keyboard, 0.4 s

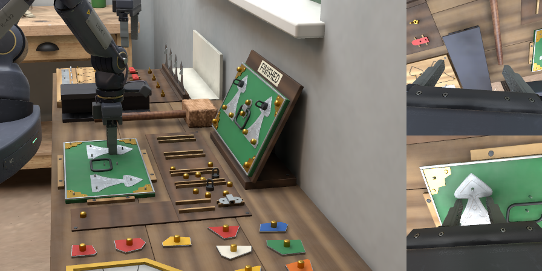R -225 571 1578, -1 100 0, 21 0 -98, 44. L -208 362 1903, 0 100 0, -13 0 -99, 110. Base. Camera 590, 0 32 95, 100 -1 0

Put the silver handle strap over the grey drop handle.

R> r13
